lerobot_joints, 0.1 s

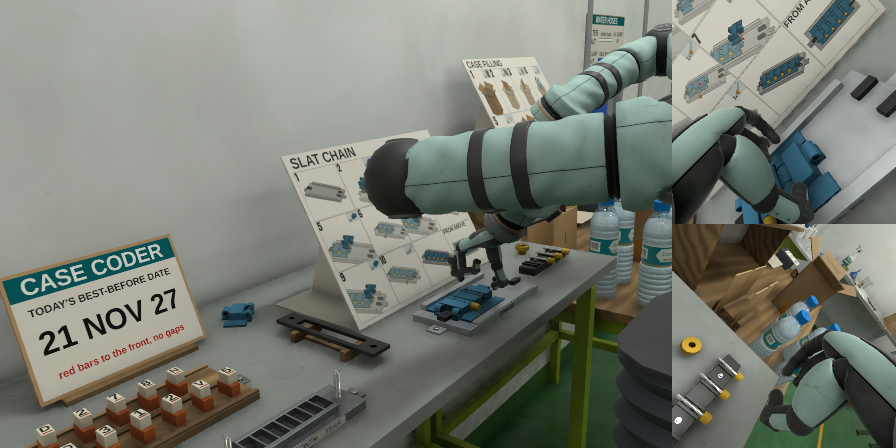R joints 104 70 -96 128 138 -135 -144, 394 -274 132, 0 0 -100, 0 -100 0, 11, tips 15 23 90, 14 56 92, 5 36 62. L joints 85 33 -86 117 74 -107 140, 434 0 35, 0 0 -100, -100 1 0, 33, tips 13 -8 92, 13 -70 92, 5 -37 55. Torso joints 236. Base. Camera -29 846 395, 65 -71 -25, -74 -67 -5
{"right_j1.pos": 104.2, "right_j2.pos": 70.0, "right_j3.pos": -96.5, "right_j4.pos": 127.6, "right_j5.pos": 138.2, "right_j6.pos": -134.6, "right_j7.pos": -143.7, "right_grip.pos": 13, "right_thumb_x.pos": 14.6, "right_thumb_y.pos": 22.9, "right_thumb_z.pos": 90.4, "right_index_x.pos": 14.3, "right_index_y.pos": 55.9, "right_index_z.pos": 91.9, "right_middle_x.pos": 5.3, "right_middle_y.pos": 36.3, "right_middle_z.pos": 62.2, "left_j1.pos": 85.5, "left_j2.pos": 33.3, "left_j3.pos": -85.5, "left_j4.pos": 116.8, "left_j5.pos": 74.5, "left_j6.pos": -107.0, "left_j7.pos": 139.7, "left_grip.pos": 41, "left_thumb_x.pos": 13.2, "left_thumb_y.pos": -7.6, "left_thumb_z.pos": 92.0, "left_index_x.pos": 12.8, "left_index_y.pos": -69.9, "left_index_z.pos": 91.9, "left_middle_x.pos": 5.3, "left_middle_y.pos": -37.0, "left_middle_z.pos": 55.2, "t1.pos": 236.4, "forward.pos": 0.0, "left.pos": 0.0, "turn_left.pos": 0.0}

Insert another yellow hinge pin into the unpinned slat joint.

{"right_j1.pos": 104.2, "right_j2.pos": 69.9, "right_j3.pos": -96.5, "right_j4.pos": 127.6, "right_j5.pos": 138.2, "right_j6.pos": -134.6, "right_j7.pos": -143.6, "right_grip.pos": 13, "right_thumb_x.pos": 14.5, "right_thumb_y.pos": 22.8, "right_thumb_z.pos": 90.4, "right_index_x.pos": 14.7, "right_index_y.pos": 55.4, "right_index_z.pos": 91.9, "right_middle_x.pos": 5.3, "right_middle_y.pos": 36.4, "right_middle_z.pos": 62.2, "left_j1.pos": 88.1, "left_j2.pos": 39.7, "left_j3.pos": -82.2, "left_j4.pos": 121.8, "left_j5.pos": 78.4, "left_j6.pos": -105.8, "left_j7.pos": 134.8, "left_grip.pos": 42, "left_thumb_x.pos": 13.1, "left_thumb_y.pos": -7.0, "left_thumb_z.pos": 91.8, "left_index_x.pos": 12.5, "left_index_y.pos": -70.2, "left_index_z.pos": 92.1, "left_middle_x.pos": 5.3, "left_middle_y.pos": -37.0, "left_middle_z.pos": 60.2, "t1.pos": 236.5, "forward.pos": 0.0, "left.pos": 0.1, "turn_left.pos": 0.0}
